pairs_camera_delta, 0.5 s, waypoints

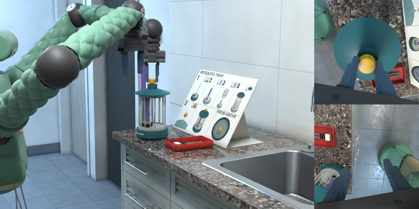R -88 -122 1791, 0 98 18, -72 13 -69, 60. L -21 -106 2082, 0 98 18, 100 0 -1, 29. Base. Camera 524, 0 -98 -18

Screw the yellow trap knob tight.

R: position x=+0 y=+0 z=+0 | L: position x=+0 y=+2 z=+0 rotation rx=+0.1 ry=+62.5 rz=+11.7 grip=-29 | base forward=+0 left=+0 turn_left=+0.0
